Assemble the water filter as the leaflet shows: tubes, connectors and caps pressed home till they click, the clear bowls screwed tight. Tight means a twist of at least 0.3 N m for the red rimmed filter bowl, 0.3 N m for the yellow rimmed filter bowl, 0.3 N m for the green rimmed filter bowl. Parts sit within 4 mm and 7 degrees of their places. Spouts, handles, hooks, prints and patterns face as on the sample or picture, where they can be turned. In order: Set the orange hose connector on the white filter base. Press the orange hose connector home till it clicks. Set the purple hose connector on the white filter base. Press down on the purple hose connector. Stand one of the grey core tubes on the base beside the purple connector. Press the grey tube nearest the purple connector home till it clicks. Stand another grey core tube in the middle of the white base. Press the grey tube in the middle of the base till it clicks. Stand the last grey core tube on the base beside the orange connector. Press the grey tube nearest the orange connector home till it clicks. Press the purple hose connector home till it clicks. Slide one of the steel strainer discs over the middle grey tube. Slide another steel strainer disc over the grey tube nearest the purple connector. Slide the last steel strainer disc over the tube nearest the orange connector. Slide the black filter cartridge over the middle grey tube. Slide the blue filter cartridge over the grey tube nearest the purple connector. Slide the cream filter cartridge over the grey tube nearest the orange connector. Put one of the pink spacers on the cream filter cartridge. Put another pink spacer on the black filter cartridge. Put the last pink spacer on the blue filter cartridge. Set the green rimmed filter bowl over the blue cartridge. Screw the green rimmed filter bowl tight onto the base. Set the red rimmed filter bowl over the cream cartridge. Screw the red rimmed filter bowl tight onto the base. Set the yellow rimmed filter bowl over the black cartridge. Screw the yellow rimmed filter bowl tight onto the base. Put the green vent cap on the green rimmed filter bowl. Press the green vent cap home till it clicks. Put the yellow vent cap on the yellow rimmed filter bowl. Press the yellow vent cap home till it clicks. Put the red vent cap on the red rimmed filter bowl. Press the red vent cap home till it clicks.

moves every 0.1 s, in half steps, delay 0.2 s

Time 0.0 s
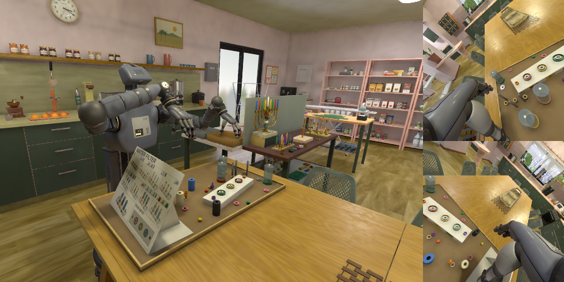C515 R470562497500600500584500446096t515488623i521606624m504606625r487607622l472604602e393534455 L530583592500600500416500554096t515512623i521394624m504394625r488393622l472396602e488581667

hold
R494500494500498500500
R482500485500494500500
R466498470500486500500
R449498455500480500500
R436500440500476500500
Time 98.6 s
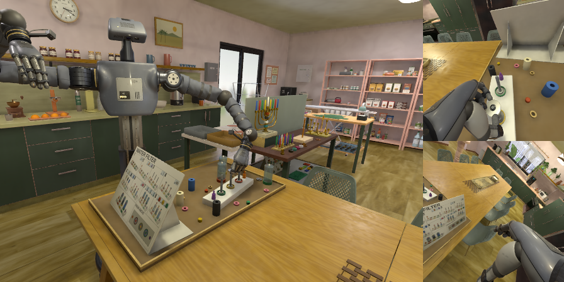C515 R357509443500600500578500437096t515488623i521606624m504606625r487607622l472604602e274498487 L529617524464592516517490598019t516477606i517430607m506456568r490458560l479460554e521528597

L500560500
L500552500
L500538500
L500526500
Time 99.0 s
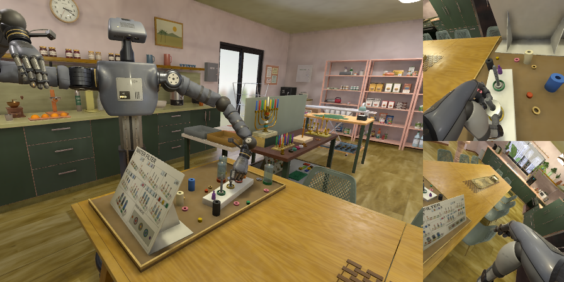C515 R357509443500600500578500437096t515488623i521606624m504606625r487607622l472604602e274498487 L529627524464592516517490598019t516477606i517430607m506456568r490458560l479460554e519538594

L500520500
L500512500i500501500
L500506500t500501500i500499500
Lt500503500i500498500
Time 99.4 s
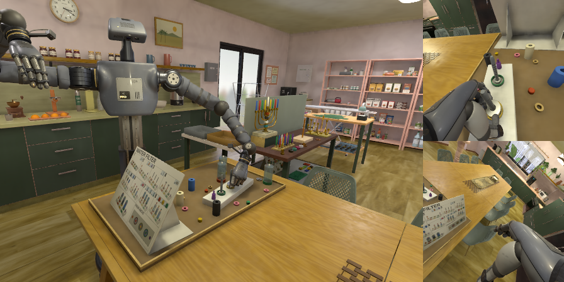C515 R357509443500600500578500437096t515488623i521606624m504606625r487607622l472604602e274498487 L529635524464592516517490598019t516477606i517430607m506456568r490458560l479460554e517543591

Lt500504500i500496500
Lt499505500i499495500
Lt499503500
Lm500500502r500500502l500500502
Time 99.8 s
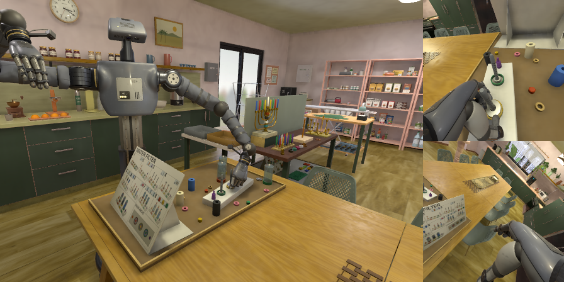C515 R357509443500600500578500437096t515488623i521606624m504606625r487607622l472604602e274498487 L529636524464592516517490598023t516480606i517428607m506456568r490458560l479460554e517543590

Li500499500m500500504r500502503l500502503
L500498500t501500500m500500505r500501504
L500486500m500500504r500501503l501501503
L500468500t501501500i500499500
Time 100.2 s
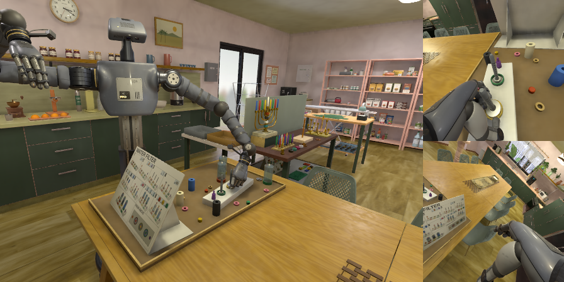C515 R357509443500600500578500437096t515488623i521606624m504606625r487607622l472604602e274498487 L529636524464592516517490598027t515483606i516425607m506456569r490458561l479460555e517543591

L498448501t500501500r500500502
L496430501m500500501l500500501
L494416500
L491410499
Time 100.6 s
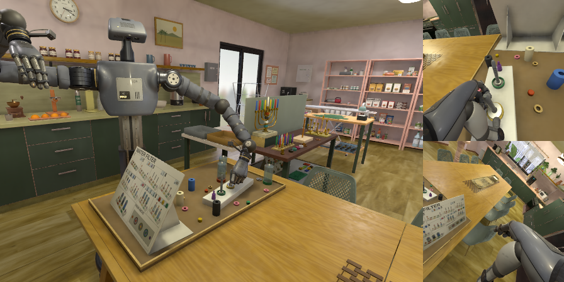C515 R357509443500600500578500437096t515488623i521606624m504606625r487607622l472604602e274498487 L529630524464592516517490598028t516483607i516424607m506456573r490460565l479461559e518539593

L487414498501502502500
L483420500
L478428499
L475434501500502500500
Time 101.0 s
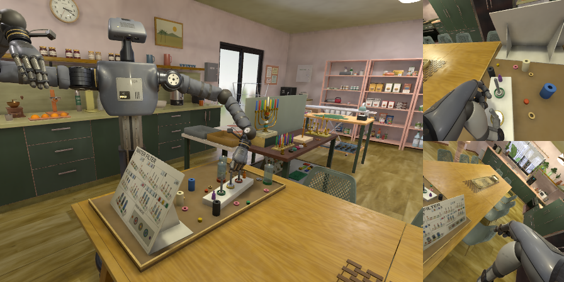C515 R357509443500600500578500437096t515488623i521606624m504606625r487607622l472604602e274498487 L527612523464592516517490598029t516483607i516423607m506456574r490460566l479461559e522525599

L470442500498504501500
L466448500
L461458499501504502500
L457464499
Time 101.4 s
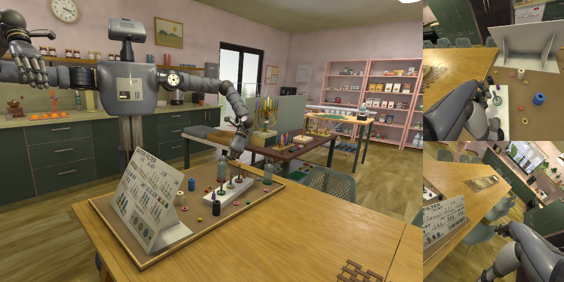C515 R357509443500600500578500437096t515488623i521606624m504606625r487607622l472604602e274498487 L521598524465592516519490598029t516483607i516423607m506456574r490460566l479461559e523512603

L454472497500504500500
L451478499500504500500
L447486500500506500500
L442492500499506503500
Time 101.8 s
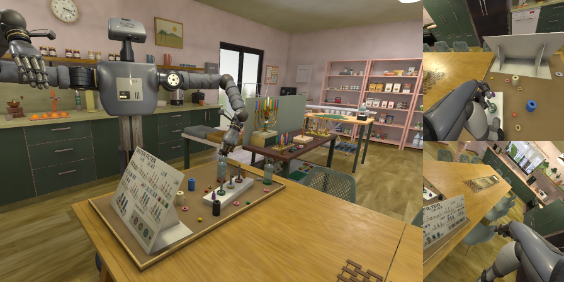C515 R357509443500600500578500437096t515488623i521606624m504606625r487607622l472604602e274498487 L513590523465592517522490597029t516483607i516423607m506456574r490460566l479461559e523504604

L437500497499506503500
L434508499500506500500
L429514498500506500500
L425522498500506500500
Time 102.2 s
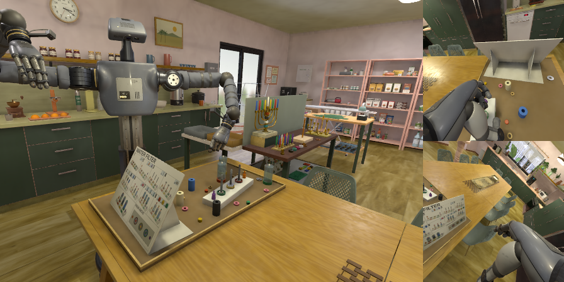C515 R357509443500600500578500437096t515488623i521606624m504606625r487607622l472604602e274498487 L502588523465592518525490596029t516483607i516423607m506456574r490460566l479461559e523502604

L421530499500506500500
L418536498498508501500
L415544499498508501500
L410550499500508500500
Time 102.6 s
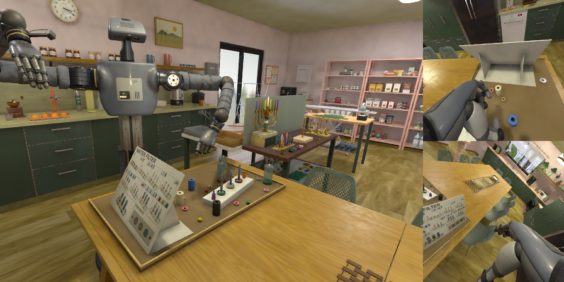C515 R357509443500600500578500437096t515488623i521606624m504606625r487607622l472604602e274498487 L487591523466592520530490595029t516483607i516423607m506456574r490460566l479461559e523508603

L408554498500508500500e488588479
L405556496500508500500
L406558498500508500500
L406558498500508500500
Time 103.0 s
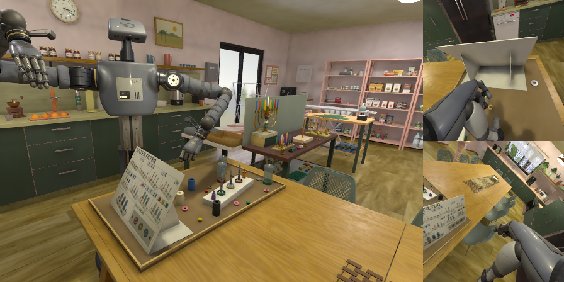C515 R357509443500600500578500437096t515488623i521606624m504606625r487607622l472604602e274498487 L465603522467592522536490593029t516483607i516423607m506456574r490460566l479461559e521526600

L406558498498508501500
L406558498498510501500
L406560500499510498500
L406560498499508498500
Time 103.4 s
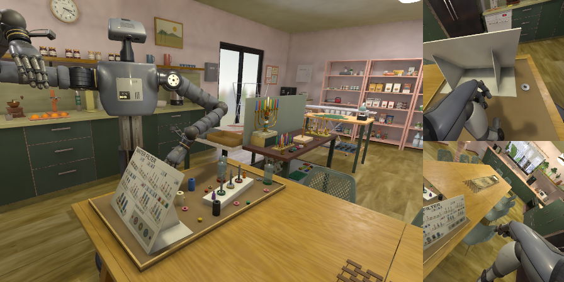C515 R357509443500600500578500437096t515488623i521606624m504606625r487607622l472604602e274498487 L445615521468592524542491590029t516483607i516423607m506456574r490460566l479461559e514547595

L406558498500508500500
L406558498500508500500
L412554498498508501500
L421548499498506501500
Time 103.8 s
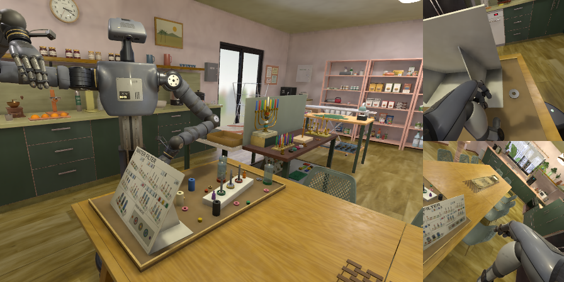C515 R357509443500600500578500437096t515488623i521606624m504606625r487607622l472604602e274498487 L425628521470592526548491587029t516483607i516423607m506456574r490460566l479461559e501565590

L438538499500506500500
L453528500500504500500
L472518500
L485510501
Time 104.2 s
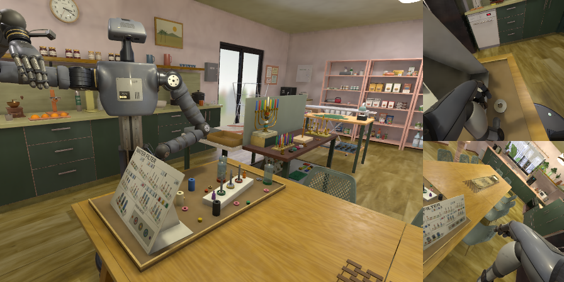C515 R357509443500600500578500437096t515488623i521606624m504606625r487607622l472604602e274498487 L408638521471592528552491585029t516483607i516423607m506456574r490460566l479461559e488575585

L494504500
hold
hold
hold
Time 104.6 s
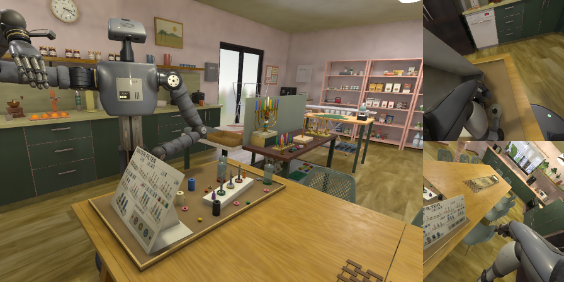C515 R357509443500600500578500437096t515488623i521606624m504606625r487607622l472604602e274498487 L404641521471592528553491584029t516483607i516423607m506456574r490460566l479461559e484578585

hold
hold
L500498500500502500500
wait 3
L502508499
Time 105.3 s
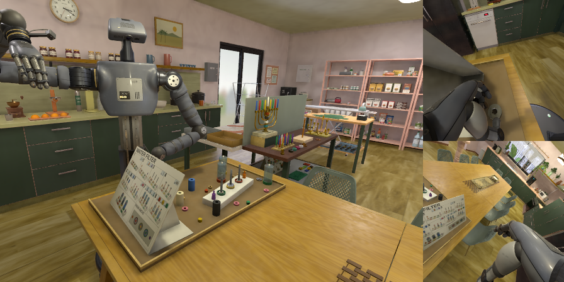C515 R357509443500600500578500437096t515488623i521606624m504606625r487607622l472604602e274498487 L403641521471592528553491584029t516483607i516423607m506456574r490460566l479461559e484578584

L502518499
L502524499
L503526501500498500500
L500524500
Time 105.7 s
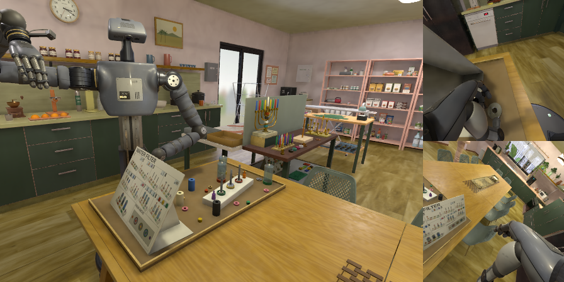C515 R357509443500600500578500437096t515488623i521606624m504606625r487607622l472604602e274498487 L404643521471592528554491584029t516483607i516423607m506456574r490460566l479461559e484578584

L498518501
L500508500
hold
Li500498501
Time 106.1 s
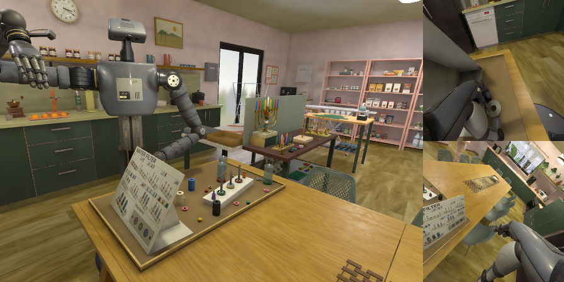C515 R357509443500600500578500437096t515488623i521606624m504606625r487607622l472604602e274498487 L404647521471592528553491585028t516483607i516424607m506456574r490460566l479461559e483578584

Lt500496500i500503501
Lt500495500i500504501
hold
L501504504t500497500i500505501
Lt501498500i501505500
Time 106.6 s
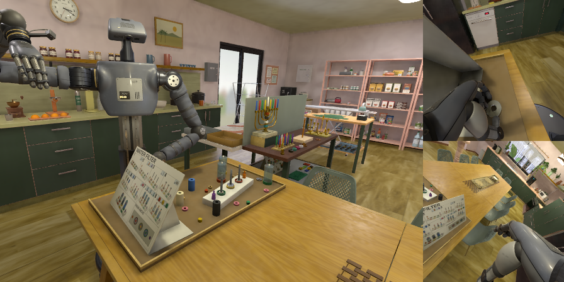C515 R357509443500600500578500437096t515488623i521606624m504606625r487607622l472604602e274498487 L404647520471592527553492585024t516480607i517426607m506456574r490460566l479461559e483578584

hold
Lt501499500i501505500
Li499500500
Lt500499499i500502499m500500499r500500499
Lt500497499i500503499m500500497r500500497l501500497
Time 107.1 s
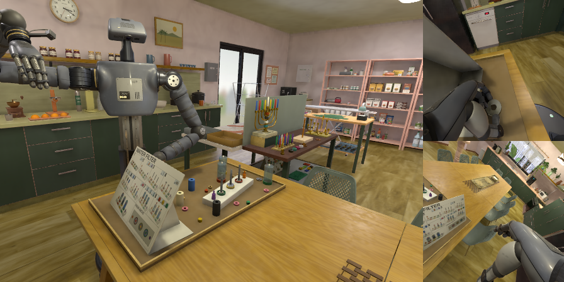C515 R357509443500600500578500437096t515488623i521606624m504606625r487607622l472604602e274498487 L404647520471592527553492585020t517477607i518430608m506456574r490460566l479461559e483578584

hold
Lt500497499i501504499m500500497r500500497
Lm500500497r500500497l501500497
Lm500500497
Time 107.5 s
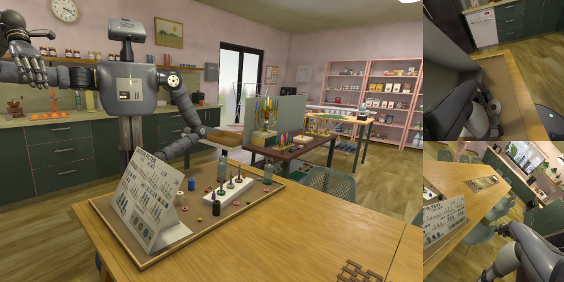C515 R357509443500600500578500437096t515488623i521606624m504606625r487607622l472604602e274498487 L404648520471592527553492585019t517477606i517430607m506456572r490460563l479461557e483578584

Lm500500497r500500497
L501500502m500500497r500499497l500499498
L501490502m500500497
L501474502i500504500
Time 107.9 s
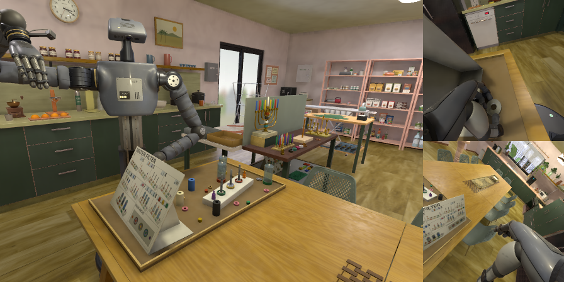C515 R357509443500600500578500437096t515488623i521606624m504606625r487607622l472604602e274498487 L404648520471592527553492585019t517477606i518430607m506456568r490460560l479461555e483578584

L504454501t499499500i499503500r500499500l500499500
L513442500i500503500m500500501l500499501
L528438496500498500500m500500502r500499501
L544438492500496500500l500500501
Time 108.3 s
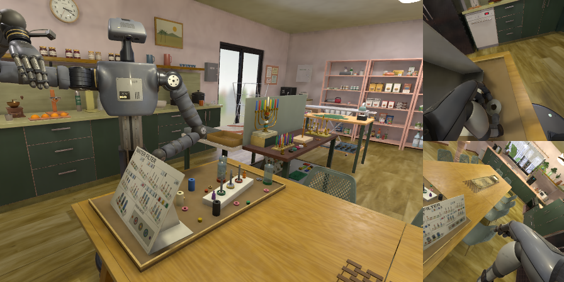C515 R357509443500600500578500437096t515488623i521606624m504606625r487607622l472604602e274498487 L404642521471592528553491585019t517477606i517430608m506456565r490459558l479460553e484578585

L565448491500494500500
L581460489500492500500
L593468487500490500500t500497499i500504499r499500501
L600474487500490500500r499500500
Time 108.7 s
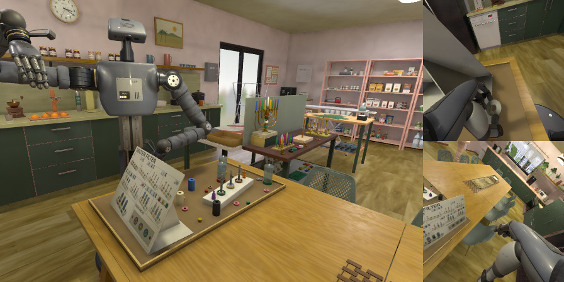C515 R357509443500600500578500437096t515488623i521606624m504606625r487607622l472604602e274498487 L413630519471592527550491586019t516477607i517431608m506456567r490458559l479460554e493572587

L601476486500490500500t501496498i501505498m500500499
L601478486500490500500t501495498i501505498m500500498r500500498l500500499
L601478486500490500500
L601478486501490502500l500499498
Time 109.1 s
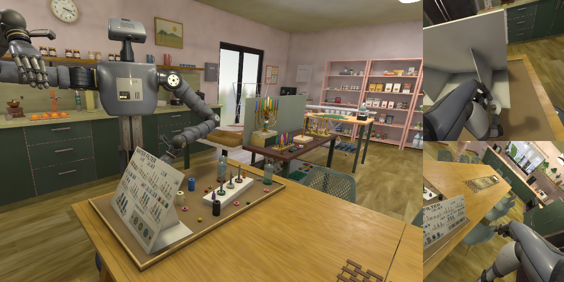C515 R357509443500600500578500437096t515488623i521606624m504606625r487607622l472604602e274498487 L434624517469592524544491590019t517477607i517431608m506456567r490458560l478460554e505560590

L601476486501490502500m500499499r500499499
L601478486500490500500t500496499
L601476485500490500500t499497499i500503499m500500501l501500501
L601476486500490500500r500501501l501501502
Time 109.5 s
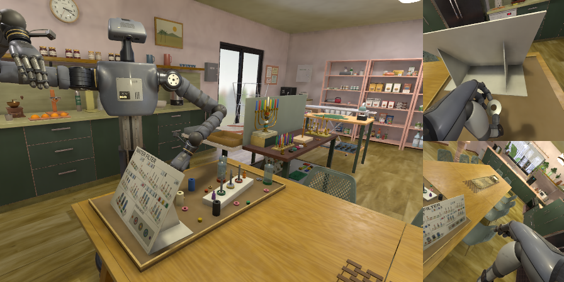C515 R357509443500600500578500437096t515488623i521606624m504606625r487607622l472604602e274498487 L453619514467592522538492592019t517477607i517431608m506456566r490458558l478459553e514547593

L601476486500490500500m500501502r500501502
L601478486500490500500
L601478486500490500500
L601476486500490500500
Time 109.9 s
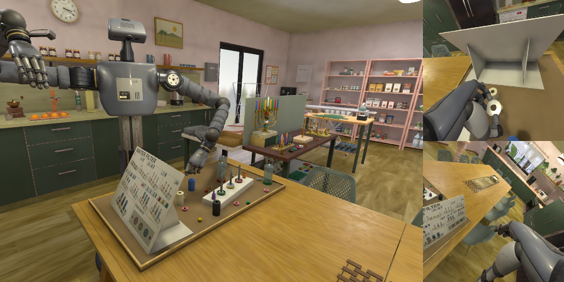C515 R357509443500600500578500437096t515488623i521606624m504606625r487607622l472604602e274498487 L477614511465592519530492595019t516477607i517431608m506456566r490458559l479459554e519537595

L600476487502490499500
L598478488502490499500
L588484489500490500500
L573492490500492500500
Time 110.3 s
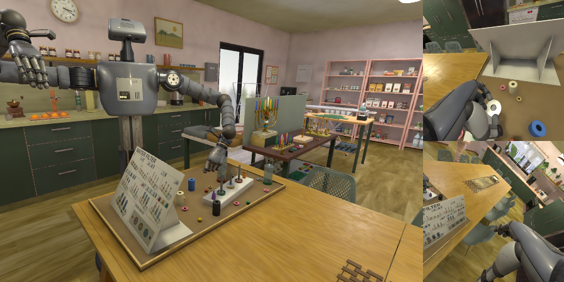C515 R357509443500600500578500437096t515488623i521606624m504606625r487607622l472604602e274498487 L496609508464592516524492597018t516477607i517431608m506456567r490458560l479460554e520533596

L547506494
L524516496499498498500
L508518499
L503514501
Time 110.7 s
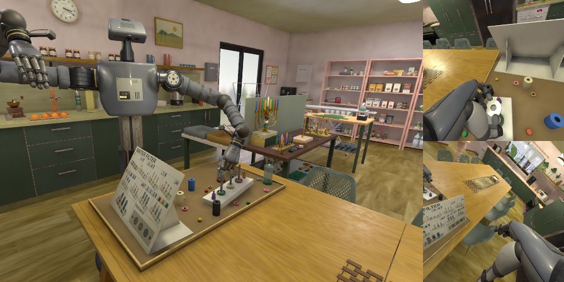C515 R357509443500600500578500437096t515488623i521606624m504606625r487607622l472604602e274498487 L515607506462592515517492598018t516477607i517431608m506456567r490458560l479460554e520534594

hold
hold
hold
hold
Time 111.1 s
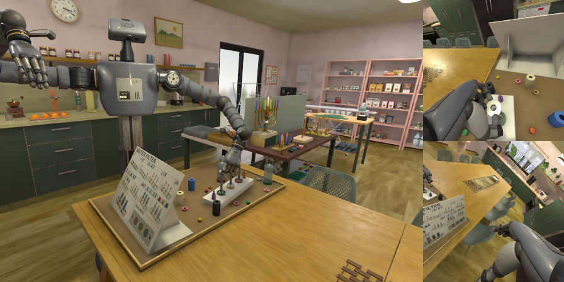C515 R357509443500600500578500437096t515488623i521606624m504606625r487607622l472604602e274498487 L516610506463592514517492598018t516477607i517431608m506456567r490458560l479460554e520536593

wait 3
L499502498503500501500
L499506498506500500500
L499510498506500500500
L501514497506500500500
L500516500
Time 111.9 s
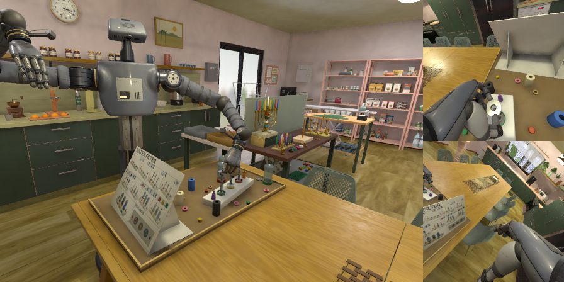C515 R357509443500600500578500437096t515488623i521606624m504606625r487607622l472604602e274498487 L516611506463591516517490598018t516477607i517431608m506456567r490458560l479460554e520536592

L500520500
L500524500
L500528500
L500540500
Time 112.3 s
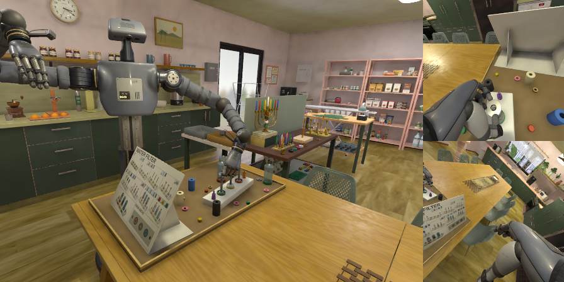C515 R357509443500600500578500437096t515488623i521606624m504606625r487607622l472604602e274498487 L516614506463591519517487598018t516477607i517431608m506456567r490458560l479460554e519539590

L500554500
L498560501
L498558501
L500548500
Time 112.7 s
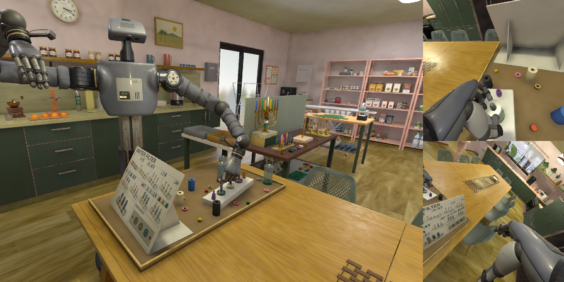C515 R357509443500600500578500437096t515488623i521606624m504606625r487607622l472604602e274498487 L516623505463591519517487598018t516477607i517431608m506456567r490458560l479460554e517544588

L500536500e492514484
L500524500
L500516500t501498499m500500501r500500501
L500510500t500499500i500501500r500500501
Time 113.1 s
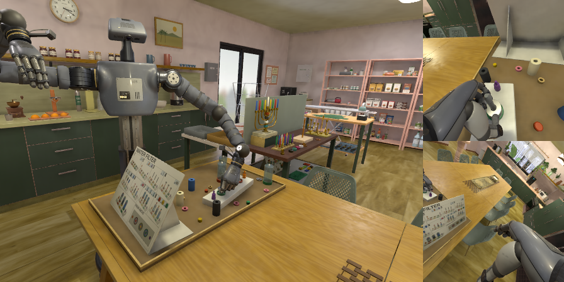C515 R357509443500600500578500437096t515488623i521606624m504606625r487607622l472604602e274498487 L516633506463591519517487598018t516477607i517431608m506456567r490458560l479460554e514550584

L500506500t500501500i500499500m500500499r500500499
Lt500502500i500498500m500500499r500500499
Lt499504500i499496500
Lt499505500i499495500
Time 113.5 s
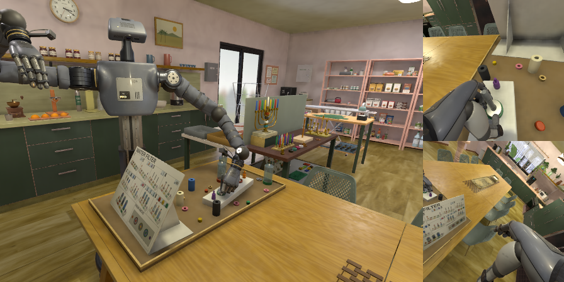C515 R357509443500600500578500437096t515488623i521606624m504606625r487607622l472604602e274498487 L516636506463591519517487598019t516477607i517431608m506456568r490458560l479460554e513551583

Li499495500m500500504r500500502l500500502
Lm500500505r500501505l500501504
Lt501500500m500500506
Lt501500499r500501503
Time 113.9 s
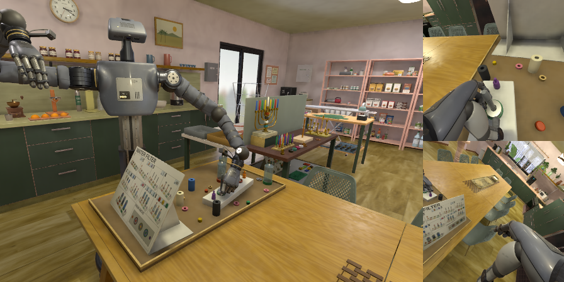C515 R357509443500600500578500437096t515488623i521606624m504606625r487607622l472604602e274498487 L516636506463591519517487598026t515482607i516426608m506456567r490459560l479460554e513551583

Lr500500502l500500502e489516504
Lm500500501e477532506
Lm500500501l501500501e470540507
Lr500500501e467540503
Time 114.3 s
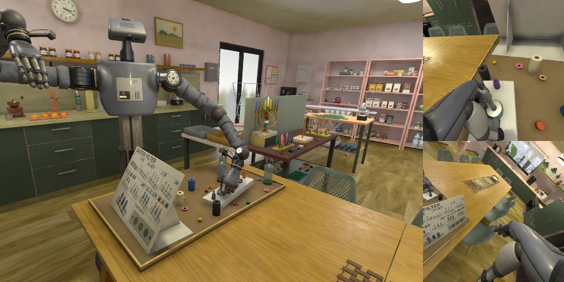C515 R357509443500600500578500437096t515488623i521606624m504606625r487607622l472604602e274498487 L516636505463591518517487598027t516482606i516424608m506456573r490460565l478461558e512552583

Le466540500
Le464540496
Le461540493
Le459540487
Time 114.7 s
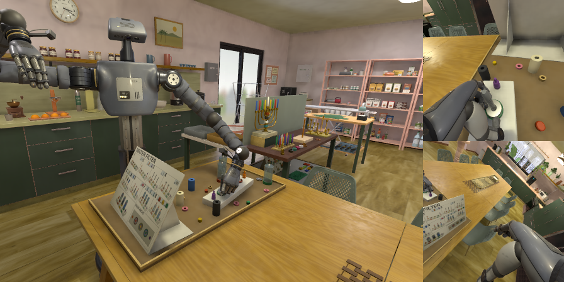C515 R357509443500600500578500437096t515488623i521606624m504606625r487607622l472604602e274498487 L516636506463591518517487598027t516482606i516424608m506456574r490459566l479461559e505561584

Le458538483
Le458536477
Le456534473
Le457532469
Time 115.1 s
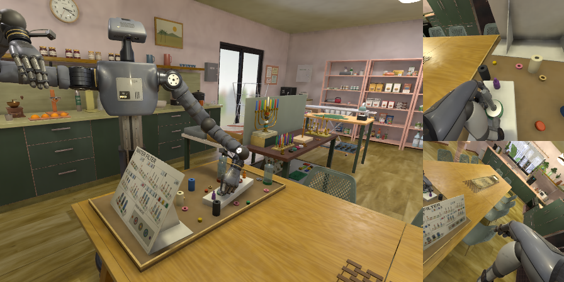C515 R357509443500600500578500437096t515488623i521606624m504606625r487607622l472604602e274498487 L516636506463591518517487598027t516482606i516424608m506456574r490459566l479461559e497569582

Le457528465
Le458524462
Le466516466
hold
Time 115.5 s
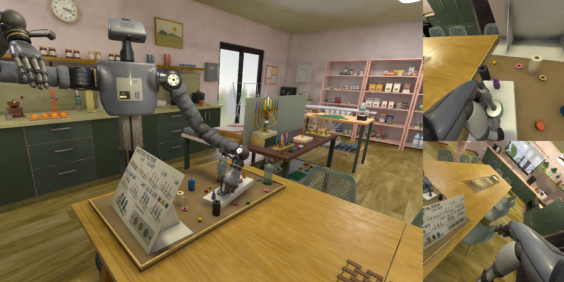C515 R357509443500600500578500437096t515488623i521606624m504606625r487607622l472604602e274498487 L516636506463591518517487598027t516482606i516424608m506456574r490459566l479461559e487576576

hold
hold
L502498499
L500486500
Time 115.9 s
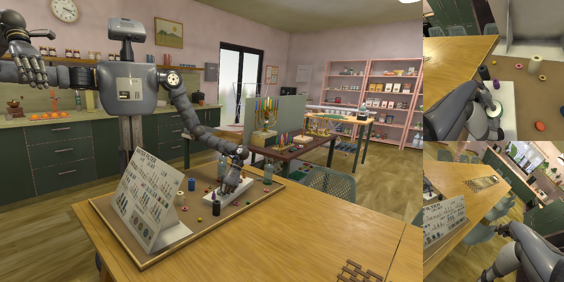C515 R357509443500600500578500437096t515488623i521606624m504606625r487607622l472604602e274498487 L516636506463591519517487598027t516482606i516424608m506456574r490459566l479461559e483578571

L500470500t500501500i500499499
L500448500
L498430501i500499500
L493414498499500498500
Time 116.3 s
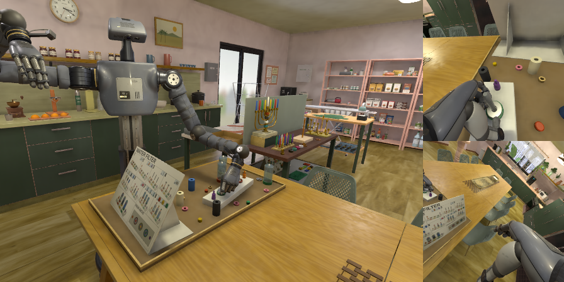C515 R357509443500600500578500437096t515488623i521606624m504606625r487607622l472604602e274498487 L516633505463591518517487598027t516482606i516424608m506456574r490459566l479461559e483578572

L487404494499500496500e499502503
L481402488496500495500
L472404482495500493500
L465408479495502491500e514494510
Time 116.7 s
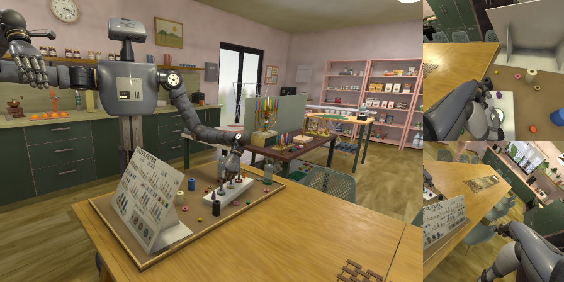C515 R357509443500600500578500437096t515488623i521606624m504606625r487607622l472604602e274498487 L515615505465592518517487598028t516483607i516423608m506456574r490459566l479461559e483578574

L458412477494502489500e527486520
L450416474493502486500e525486516
L442420468492502484500e511492496
L435422462489500483500e503498480
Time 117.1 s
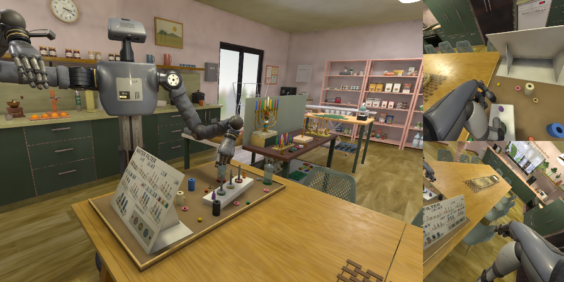C515 R357509443500600500578500437096t515488623i521606624m504606625r487607622l472604602e274498487 L508596500472595514516490598028t516483607i516423608m506456574r490459566l479461559e486577576

L430424460489500481500e517490481
L428426460488502479500e522486473
L431432463489502481500
L444450469490502484500
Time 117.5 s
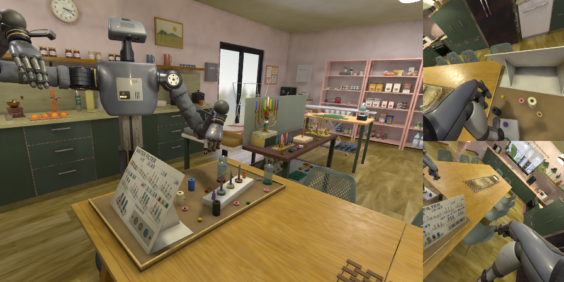C515 R357509443500600500578500437096t515488623i521606624m504606625r487607622l472604602e274498487 L495579492486599508516495599028t516483607i516423608m506456574r490459566l479461559e489575574

L458472477493502488500
L476496486495500493500
L489512493
L497514499
